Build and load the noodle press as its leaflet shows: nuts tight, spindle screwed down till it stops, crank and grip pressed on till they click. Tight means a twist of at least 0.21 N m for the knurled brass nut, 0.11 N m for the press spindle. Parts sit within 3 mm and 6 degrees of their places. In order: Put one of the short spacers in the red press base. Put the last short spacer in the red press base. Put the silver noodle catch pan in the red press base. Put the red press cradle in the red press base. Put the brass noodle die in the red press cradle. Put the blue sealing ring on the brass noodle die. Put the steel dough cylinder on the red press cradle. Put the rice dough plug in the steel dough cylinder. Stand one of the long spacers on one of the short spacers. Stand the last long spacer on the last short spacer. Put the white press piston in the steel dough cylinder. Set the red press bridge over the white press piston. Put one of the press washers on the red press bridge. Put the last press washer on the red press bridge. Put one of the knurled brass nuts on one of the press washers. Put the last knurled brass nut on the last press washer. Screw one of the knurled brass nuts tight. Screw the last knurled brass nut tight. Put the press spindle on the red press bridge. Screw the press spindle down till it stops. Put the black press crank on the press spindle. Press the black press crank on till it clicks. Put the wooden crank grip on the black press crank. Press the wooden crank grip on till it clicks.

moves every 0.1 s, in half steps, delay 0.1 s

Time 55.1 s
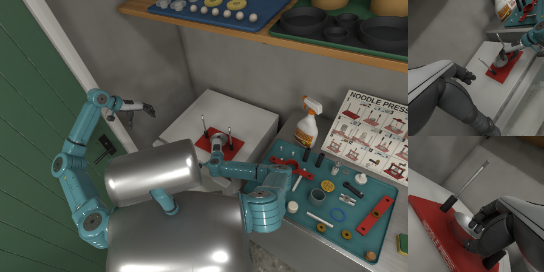C548 R483741444507582557512443581022t515528624i524565625m506566626e544706369 L403674438500600500415500447096t515512623i521394624m504394625e349658373

R499418502e511470518
R499402502e510466520
R500392500e509460524
R509388499e512456525
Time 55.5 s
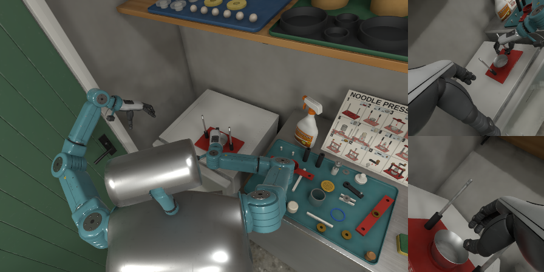C548 R483719444507582557512443581022t515528624i524565625m506566626e546699374 L403674438500600500415500447096t515512623i521394624m504394625e349657373

R522388499496500499500e521452520
R546402497492500499500e537450508
R570418494487500502500e558448492
R593442494482500502500e574452475
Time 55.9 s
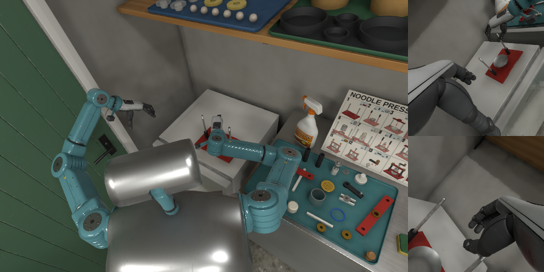C548 R492701444507585552512447584022t515528624i524565625m506566626e554689375 L402674438500600500415500447096t515512623i521394624m504394625e349658373

R606464494480500504500e582456458
R612482487480502504500e582460446
R612490481478502503500e579458436
R609494472478500501500
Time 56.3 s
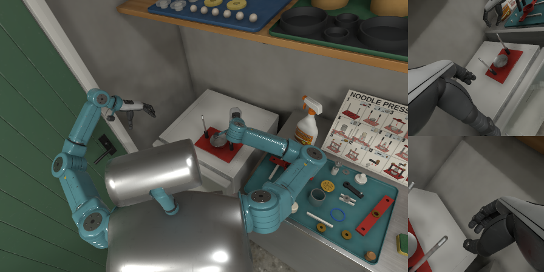C548 R514696440505592539513461591022t515528624i524565625m506566626e571680365 L403674438500600500415500447096t515512623i521394624m504394625e349657373

R607494460480500502500
R603494451480500504500
R597492444480500504500
R591494436480500502500
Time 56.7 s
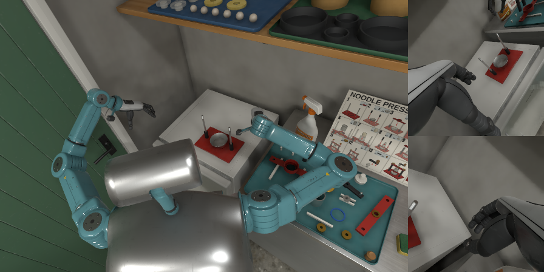C548 R536695430503597526513474596022t515528624i524565625m506566626e585670346 L403674438500600500415500447096t515512623i521394624m504394625e349657373

R588496428482502502500
R585494425482502502500
R581494422482500502500
R580498421482500502500
